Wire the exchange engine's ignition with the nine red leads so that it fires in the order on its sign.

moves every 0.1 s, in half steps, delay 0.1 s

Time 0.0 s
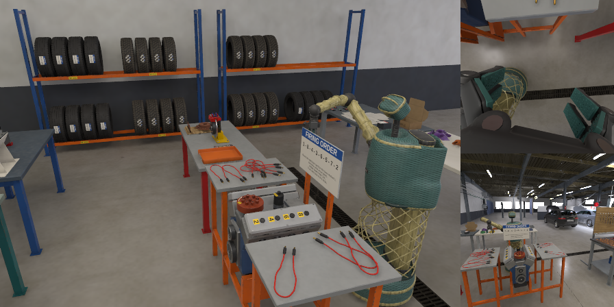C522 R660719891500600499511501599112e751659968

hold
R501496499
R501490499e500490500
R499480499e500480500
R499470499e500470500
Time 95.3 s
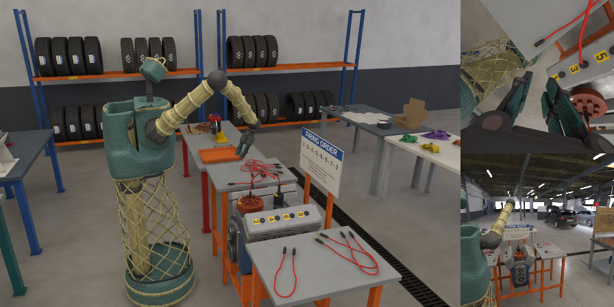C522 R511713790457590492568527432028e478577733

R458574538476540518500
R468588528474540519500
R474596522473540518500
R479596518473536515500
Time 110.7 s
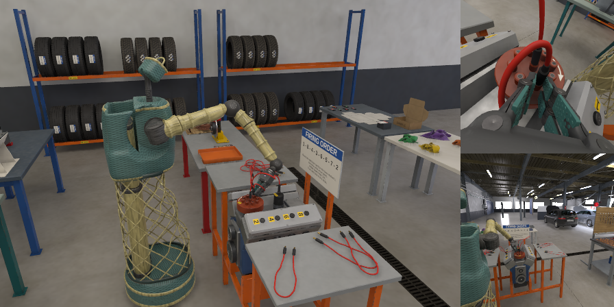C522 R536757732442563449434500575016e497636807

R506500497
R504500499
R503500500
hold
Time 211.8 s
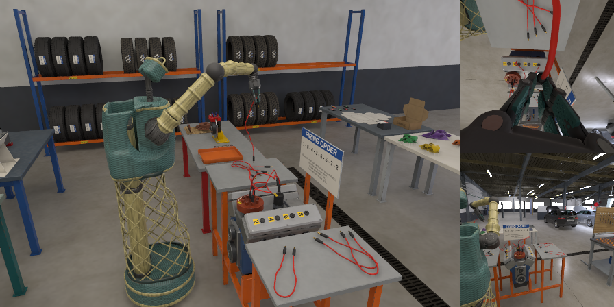C522 R548635857516591461599485505015e472572778

R573576549509500497500e542568552
R573576549509500497500e540572553
R571576548509500497500e537578556
R573576546509500497500e534582561
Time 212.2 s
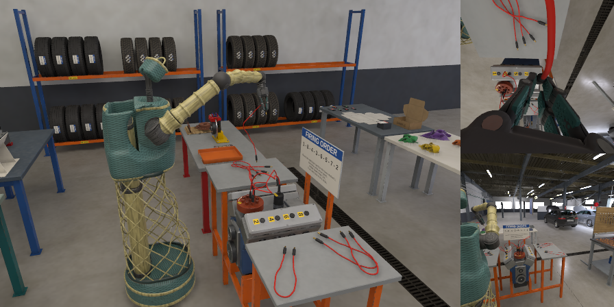C522 R566653869516593467599484503015e483592793

R573576546507500499500e529590561
R566574539507498499500e526588553
R555576528509500497500e523576539
R535574502507500496500e520542500
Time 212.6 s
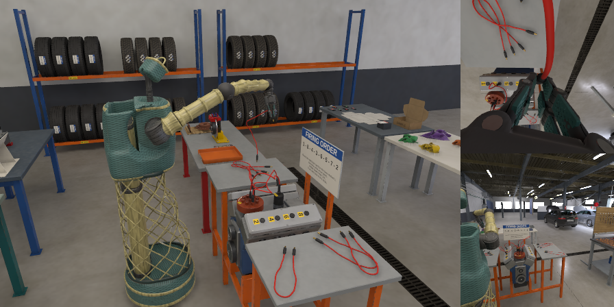C522 R580670877516595471599484502015e489611805

R515572475509500497500e525510459
R492570449e524482424
R477570433508500500500e521468407
R469570425508500500500e517464400
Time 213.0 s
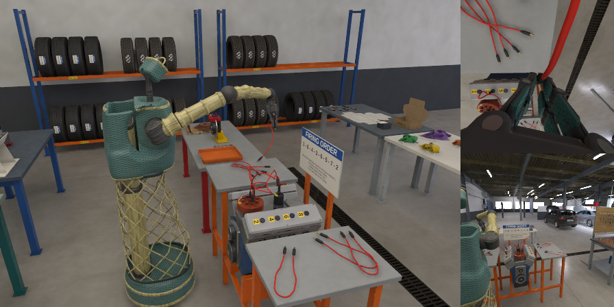C522 R580684870518595475598482502015e493611797

R466572422507502502500e516474401
R464574420507502502500e516484407
R466574422507500502500e511490411
R466572422507500502500e508492417
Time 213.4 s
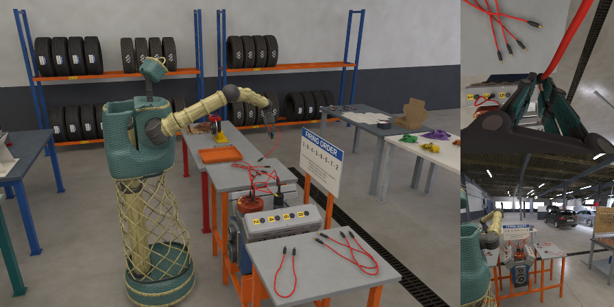C522 R573701853518596480598482500015e496605777

R466572422507502502500e508496422
R464572420507502502500e507500424
R467570417506500500500e505504422
R467560415506500500500e501502421
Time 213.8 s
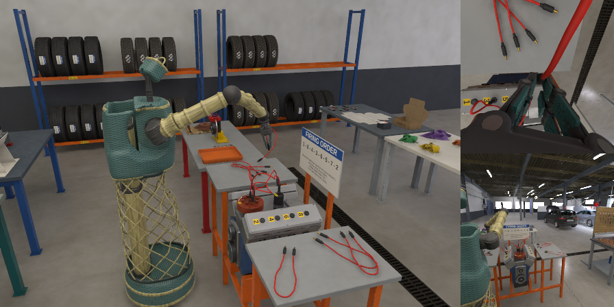C522 R566717836517597485598482499015e498604759

R467550409507502502500e497498417
R466534405507502502500e490494409
R468524398507500502500e485492404
R468516392506500500500e478490399
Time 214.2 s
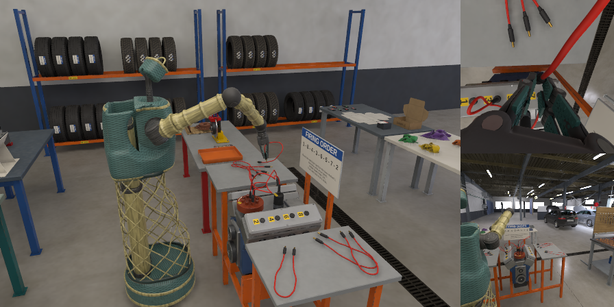C522 R559727815517598489598482497015e497603741

R469512393506502500500e475492399
R473518403506502500500e476500409
R479524418504500501500e481508423
R487536438e491516448
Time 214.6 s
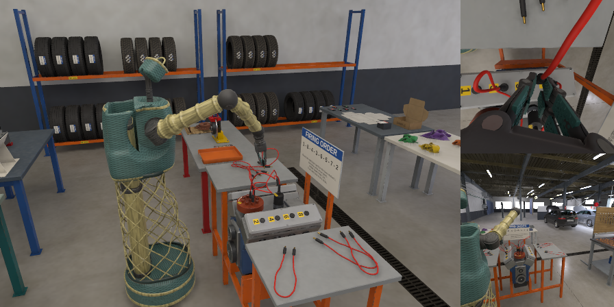C522 R552732792517598494598482496015e491602716

R494546453501500501500
R502554467
R505556476501502499500
R505552482501500499500e513530496
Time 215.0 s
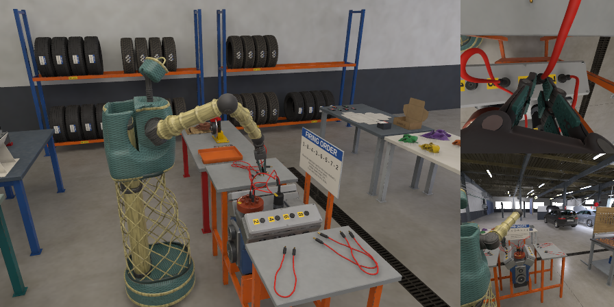C522 R552742784517598495598483495015e491606712

R503544486e511528495
R502530490
R500518494
R499506499
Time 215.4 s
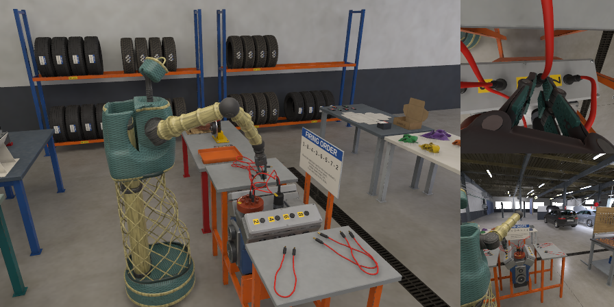C522 R552751781517598496598483495015e494612711

R499502501
hold
hold
hold
R503508494501500501500
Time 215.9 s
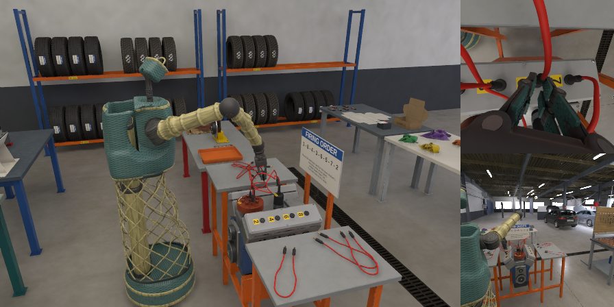C522 R552751781517598495598483495015e494612712

R504516487
R506522483503500500500
R507522485
R506516492
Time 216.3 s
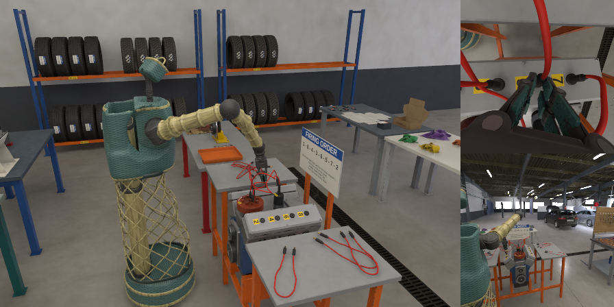C522 R554755778517599497598483495015e495615710

R503508500
R500504503
R499504501
R499506499
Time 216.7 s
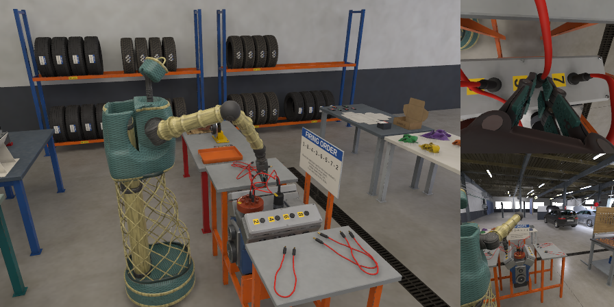C522 R554757778517599497598483495015e495616711

hold
R500506497
R500510494e502510493
R502510493
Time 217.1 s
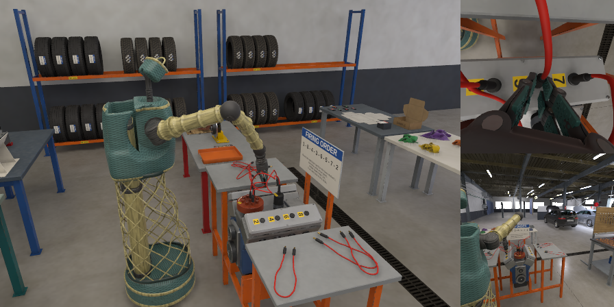C522 R554757777517599497598483495015e495617710

hold
hold
hold
hold
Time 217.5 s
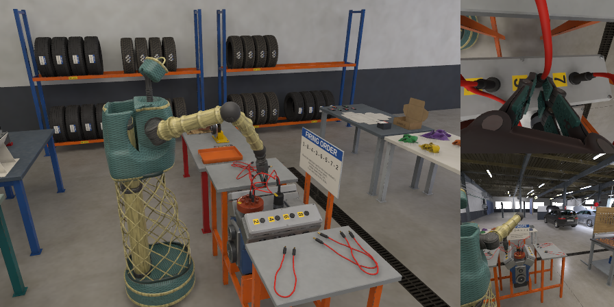C522 R555758777517599497598483495015e495617709

R500508497
R500510494
R500512494
hold
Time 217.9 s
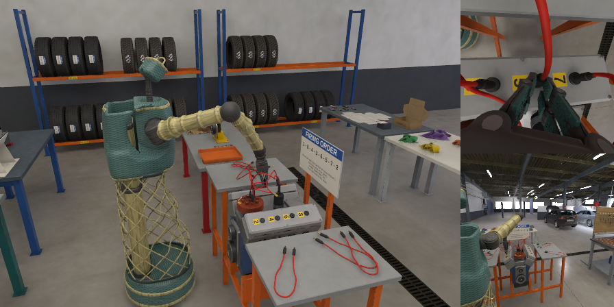C522 R555758777517598498598483495015e495617709

hold
hold
R502514493
R503524489
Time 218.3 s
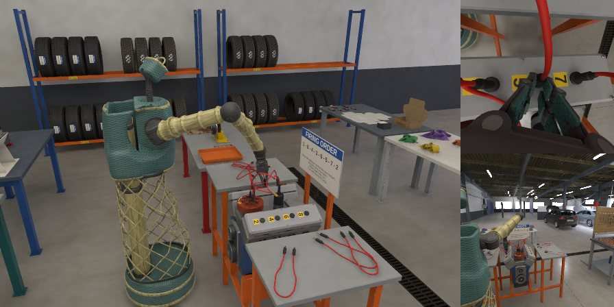C522 R555759776517598497598483495015e496618709

R503530486
R503536483
R503540480496500499500
R502538484494498497500
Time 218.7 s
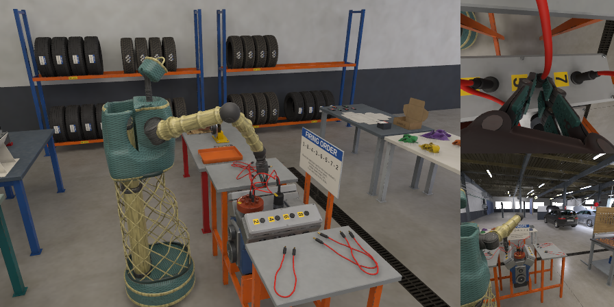C522 R555761775518598499598482495015e496619709

R503536486492502500500
R504536485491504506500
R507536482493506510500
R509534480498506510500
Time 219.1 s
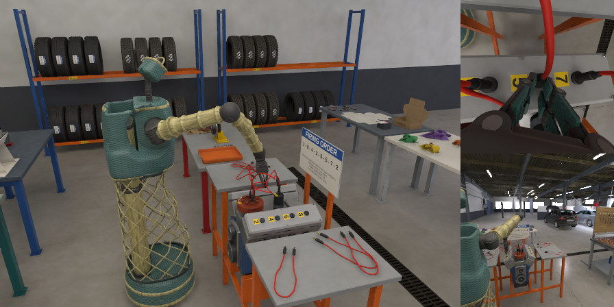C522 R555761775518598498598482496015e496619709

R506534480499504504500
R502534479497500497500
R500536480494500494500
R500534483490500496500
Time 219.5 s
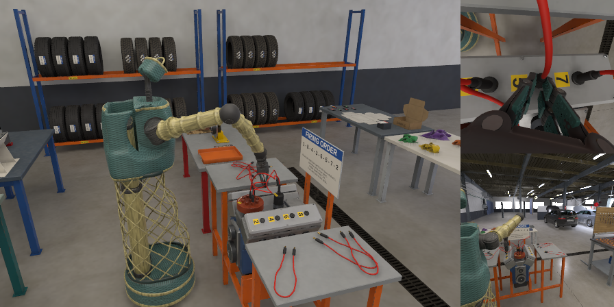C522 R555761775517599501598483495015e495620707

R502534484486502500500
R504534485486504505500
R507534482491506508500
R507534482496506510500
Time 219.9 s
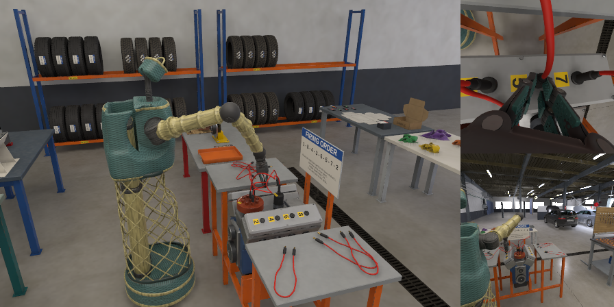C522 R555761775518598499598482495015e496619709

R506534480497502503500
R503532480497500497500
R502522487493502498500e505504511
R500512494
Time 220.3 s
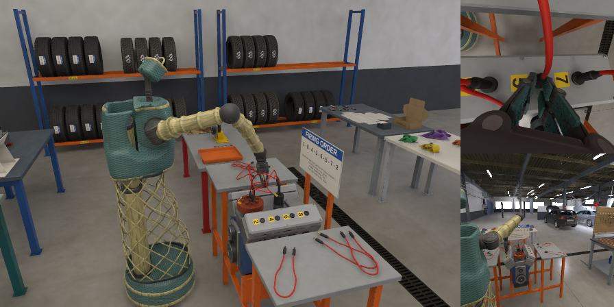C522 R555761775517599501598483495015e495619707

R500504500
R499498501493502501500
R499498501
hold
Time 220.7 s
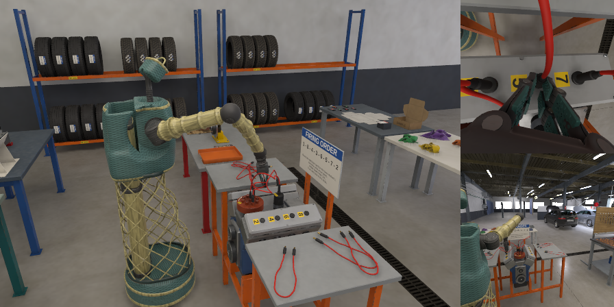C522 R555761775517599498598483495015e496618709

hold
R497498500497500500513
hold
R499498501
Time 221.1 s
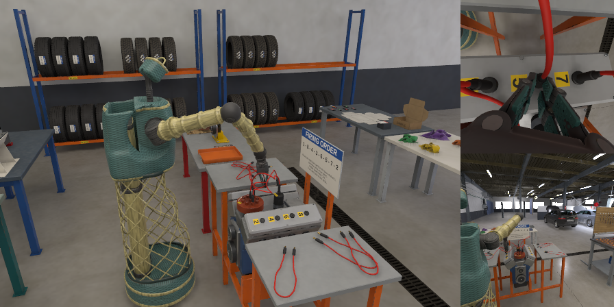C522 R555761775517598497598483495028e496618710

hold
hold
hold
R499488501
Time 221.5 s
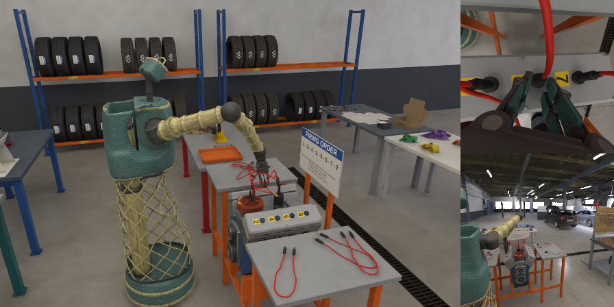C522 R555761775517598497598483495028e496618711

R494472503
R491450503e483474483
R486432503e475462477
R484408501e465450473
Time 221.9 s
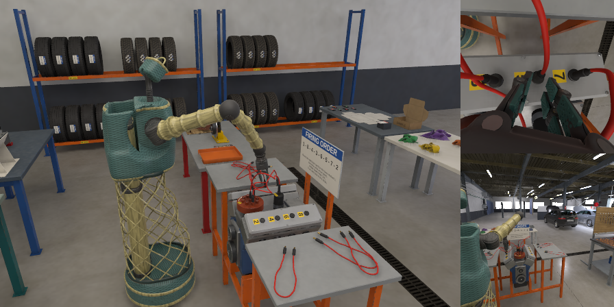C522 R553751776517598497598483495028e492612707

R480392503e458442468
R480386505e455444468
R480386505e454446470
R482388507500504500500e454450472
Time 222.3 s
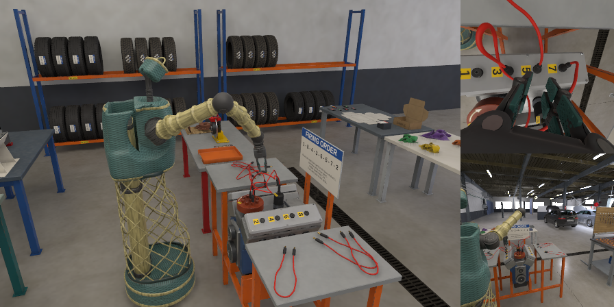C522 R550731776517598497598482495028e485602702

R484390510503508500500e457454475
R486398517508518500500e461460480
R490410524511526500500e466464485
R494424531516534499500e472470494
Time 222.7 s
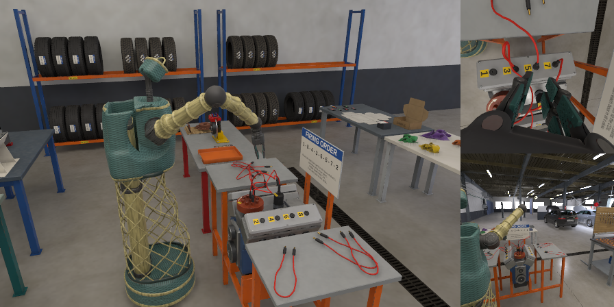C522 R546708779518598500597482485028e476592696

R498432535520540497500e475472497
R498438538523546498500e477474500
R498438541523548498500e480474503
R496450545523546500500e486476508
